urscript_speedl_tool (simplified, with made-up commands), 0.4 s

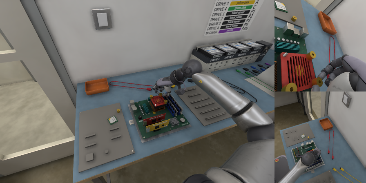R 115 419 438, 0 100 0, -84 0 55, 5, tips 15 26 90, 15 51 92, 5 36 62, -9 34 55. Base. Head -30 42. Camera 477, 0 67 74, 100 0 0

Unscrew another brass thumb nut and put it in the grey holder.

speedl(in_tool([0.001, 0.003, 0.002, 0.00, 0.01, -0.40]), a=5)
rq_move(255)
set_thumb([0.000, 0.018, -0.007])
set_index([0.002, -0.009, -0.009])
set_middle([0.000, 0.000, -0.008])
set_ring([0.000, 0.000, -0.004])
set_base([0.000, 0.000, 0.000])
set_head([0.00, 0.00])
